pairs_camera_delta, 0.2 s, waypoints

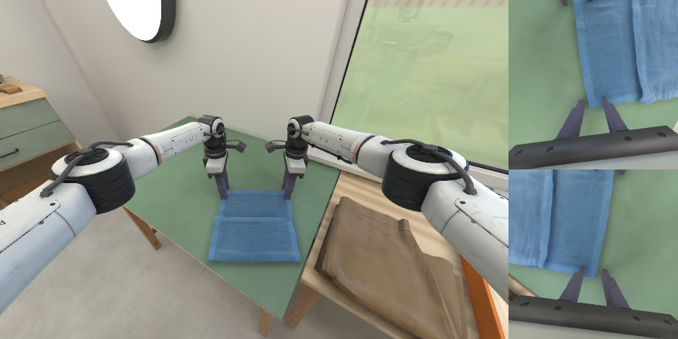R 120 81 684, -5 78 62, 0 -62 78, 41. L -110 80 684, 6 78 62, -1 62 -78, 42. Base. Head 0 41. Camera 530, 0 -75 -66

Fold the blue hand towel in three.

R: position x=-1 y=+2 z=+2 | L: position x=+0 y=+3 z=+2 | base forward=+0 left=+0 turn_left=+0.0
